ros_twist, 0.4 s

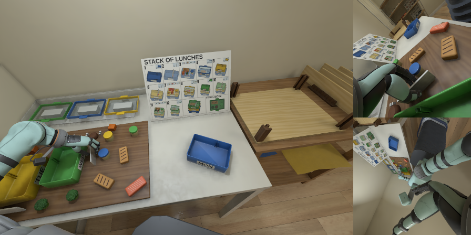R 138 -452 630, 38 83 41, -28 53 -80, 81, tips 13 -10 103, 18 89 104, 3 90 105. L 309 455 45, 0 -1 -100, -65 76 -1, 18, tips 13 -24 104, 20 -54 106, 5 -55 105. Base. Head 16 42. Camera 133 23 571, 63 21 -75, 28 -96 -3

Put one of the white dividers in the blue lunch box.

right_twist: {linear: {x: 0.000, y: 0.000, z: 0.000}, angular: {x: 0.00, y: 0.00, z: 0.00}}
right_gripper: {position: 0.081}
right_thumb: {thumb_x: 0.000, thumb_y: 0.000, thumb_z: 0.000}
right_index: {index_x: 0.000, index_y: 0.000, index_z: 0.000}
right_middle: {middle_x: 0.000, middle_y: 0.000, middle_z: 0.000}
left_twist: {linear: {x: 0.001, y: 0.000, z: -0.001}, angular: {x: 0.00, y: 0.00, z: 0.00}}
left_gripper: {position: 0.005}
left_thumb: {thumb_x: 0.000, thumb_y: -0.016, thumb_z: 0.000}
left_index: {index_x: 0.000, index_y: 0.022, index_z: 0.000}
left_middle: {middle_x: 0.000, middle_y: 0.019, middle_z: 0.000}
cmd_vel: {linear: {x: 0.000, y: 0.000}, angular: {z: 0.000}}
head: {pan: 0.00, tilt: 0.00}
